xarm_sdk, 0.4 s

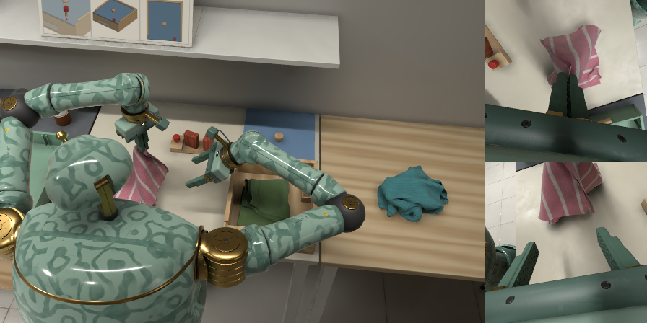R 440 -107 146, 0 79 -62, 100 -3 -2, 79. L 456 33 217, 1 1 -100, -80 60 0, 2. Base. Camera -398 -320 1213, 64 6 -77, 11 -99 2
right.set_servo_cartesian([440.2, -107.0, 146.5, -177.7, -51.7, 86.7])
right.set_gripper_position(609)
left.set_servo_cartesian([456.5, 32.8, 217.0, -179.9, 0.8, -127.0])
left.set_gripper_position(16)
base.move(0.0, 0.0, 0.0)

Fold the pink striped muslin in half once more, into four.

right.set_servo_cartesian([440.0, -107.0, 146.6, -177.7, -51.7, 86.7])
left.set_servo_cartesian([452.8, 28.1, 216.8, -180.1, 0.5, -142.7])
left.set_gripper_position(2)
base.move(0.1, -0.1, 0.0)
